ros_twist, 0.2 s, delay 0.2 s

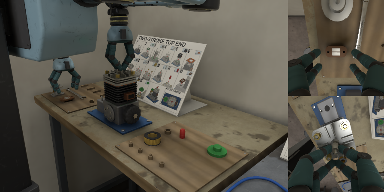R 360 29 206, -5 -7 -100, 85 -53 0, 8, tips 18 -13 131, 19 10 131, -19 3 131, -19 -7 131. L 359 360 63, 0 0 -100, 98 -21 0, 64, tips 18 40 131, 19 -40 131, -19 -40 131, -19 40 131. Base. Camera -278 -561 412, 74 57 -34, 61 -79 0

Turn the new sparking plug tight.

right_twist: {linear: {x: -0.008, y: 0.036, z: -0.002}, angular: {x: -0.01, y: 0.01, z: -2.18}}
right_gripper: {position: 0.000}
right_thumb: {thumb_x: 0.000, thumb_y: 0.000, thumb_z: 0.000}
right_index: {index_x: 0.000, index_y: 0.000, index_z: 0.000}
right_middle: {middle_x: 0.000, middle_y: 0.000, middle_z: 0.000}
right_ring: {ring_x: 0.000, ring_y: 0.000, ring_z: 0.000}
left_twist: {linear: {x: 0.000, y: 0.000, z: 0.000}, angular: {x: 0.00, y: 0.00, z: 0.00}}
left_gripper: {position: 0.064}
left_thumb: {thumb_x: 0.000, thumb_y: 0.000, thumb_z: 0.000}
left_index: {index_x: 0.000, index_y: 0.000, index_z: 0.000}
left_middle: {middle_x: 0.000, middle_y: 0.000, middle_z: 0.000}
left_ring: {ring_x: 0.000, ring_y: 0.000, ring_z: 0.000}
cmd_vel: {linear: {x: 0.000, y: 0.000}, angular: {z: 0.00}}
